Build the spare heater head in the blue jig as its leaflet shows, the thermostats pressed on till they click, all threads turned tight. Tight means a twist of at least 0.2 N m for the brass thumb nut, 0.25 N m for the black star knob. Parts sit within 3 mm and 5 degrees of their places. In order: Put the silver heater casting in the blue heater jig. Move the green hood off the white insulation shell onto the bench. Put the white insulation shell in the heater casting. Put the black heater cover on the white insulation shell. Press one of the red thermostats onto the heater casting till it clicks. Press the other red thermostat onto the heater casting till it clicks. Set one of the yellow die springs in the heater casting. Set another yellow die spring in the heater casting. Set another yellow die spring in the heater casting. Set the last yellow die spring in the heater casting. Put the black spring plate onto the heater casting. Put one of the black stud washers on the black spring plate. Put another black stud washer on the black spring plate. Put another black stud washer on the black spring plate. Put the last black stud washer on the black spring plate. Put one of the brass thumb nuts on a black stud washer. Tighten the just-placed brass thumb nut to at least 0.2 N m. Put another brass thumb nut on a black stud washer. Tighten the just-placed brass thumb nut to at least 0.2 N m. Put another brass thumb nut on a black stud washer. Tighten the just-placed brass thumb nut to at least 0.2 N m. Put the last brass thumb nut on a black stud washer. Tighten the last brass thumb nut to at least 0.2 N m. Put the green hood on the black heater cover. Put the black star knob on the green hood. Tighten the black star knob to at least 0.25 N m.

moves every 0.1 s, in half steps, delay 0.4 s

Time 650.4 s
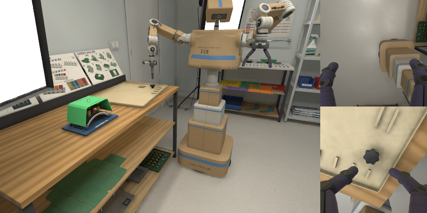C523 R480597656500600501496499600056t500463646i500536646e483491696 L647551536500600500410500544126t500575646i500426647e690472569

R502532501
R502522501
R502512501
hold
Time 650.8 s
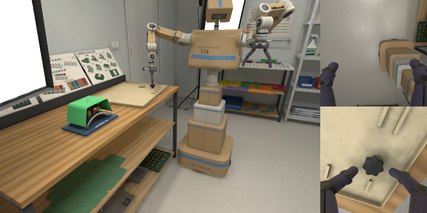C523 R480610654500600501497499600056t500463646i500536646e480498691 L647551536500600500410500544126t500575646i500426647e690472569

hold
hold
Rt500505500i500495500
hold
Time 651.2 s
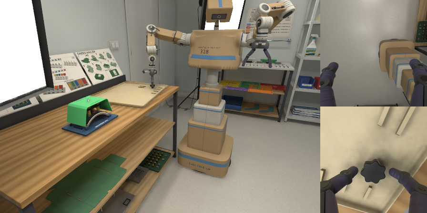C523 R480613654500600500497500600056t500463646i500536646e479500690 L647551536500600500410500544126t500575646i500426647e690472569

Rt500505500
Rt500505500i500495500
Rt500505500i500495500
Rt500506500i500495500
Rt500501500i500499500
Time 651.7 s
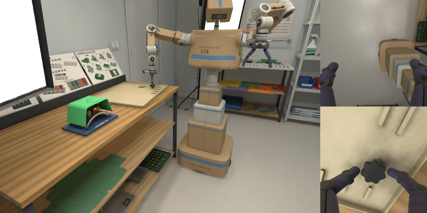C523 R480613654500600500497500600046t500468646i500532646e479500690 L647551536500600500410500544126t500575646i500426647e690472569

Rt500507498i500490498
Rt500512496i500481495
Rt500516494i500476492
Rt500515495
Rt500516495i500476492
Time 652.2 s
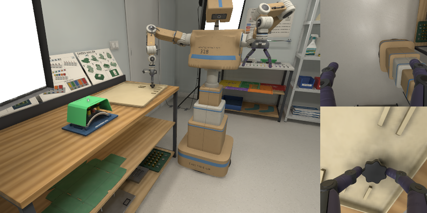C523 R480613654500600500497500600041t500472646i500530647e479500690 L647551536500600500410500544126t500575646i500426647e690472569

R503486500
R503468500
R502440501
R503412502
R503396502
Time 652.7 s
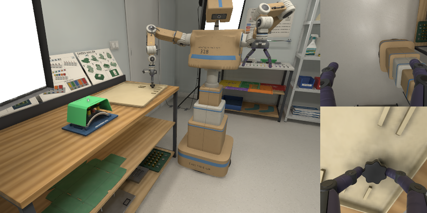C523 R480613654500600500497500600038t500473646i500528646e479500690 L647551536500600500410500544126t500575646i500426647e690472569

R502388501
R500386497503492500500
R496386489503482500500
R491398476501466498500
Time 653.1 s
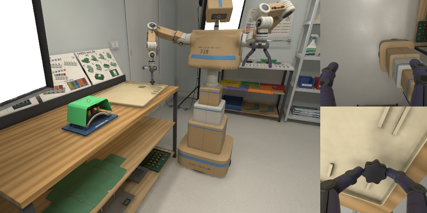C523 R480600654500600499497501600038t500473646i500528646e483491697 L647551536500600500410500544126t500575646i500426647e690472569

R484418461501448498500
R477444450501434498500
R475468444500424500500
R473484442500420500500
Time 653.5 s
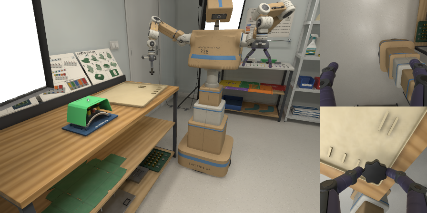C523 R479575652500600499484500599038t500473646i500528646e491478699 L647551536500600500410500544126t500575646i500426647e690472569

R475492444500422500500e496502435
R479496452499434502500e488516449
R483498465499450502500e491514466
R492498481499470502500
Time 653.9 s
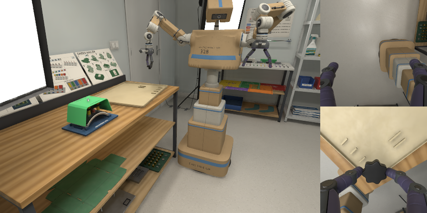C523 R474567642500600500443500582038t500473646i500528646e494472687 L647551536500600500410500544126t500575646i500426647e690472569

R499496492497486500500
hold
hold
hold
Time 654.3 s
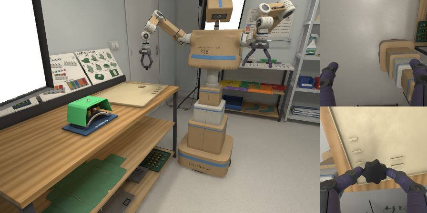C523 R469567633500600501414500551038t500473646i500528646e492474679 L647551536500600500410500544126t500575646i500426647e690472569

hold
hold
R500498503
hold
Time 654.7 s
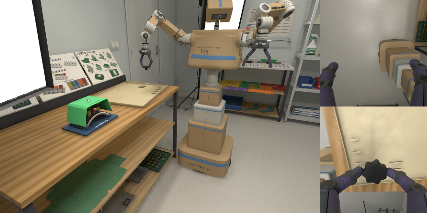C523 R469567632500600500412500548038t500473646i500528646e492474680 L647551536500600500410500544126t500575646i500426647e690472569

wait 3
B503500500
B506500500
B510500500
B513500500
